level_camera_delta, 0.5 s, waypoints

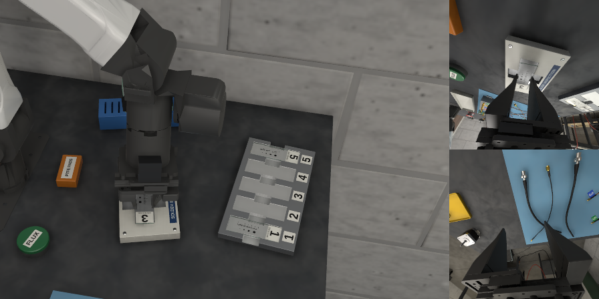R -52 595 -41, -7 100 0, 15 1 99, 75. L -79 687 547, -4 95 -31, 99 8 13, 25. Camera 711, 4 73 69, 100 -5 0

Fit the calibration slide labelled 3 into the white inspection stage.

R500500500 L500494499493500498499
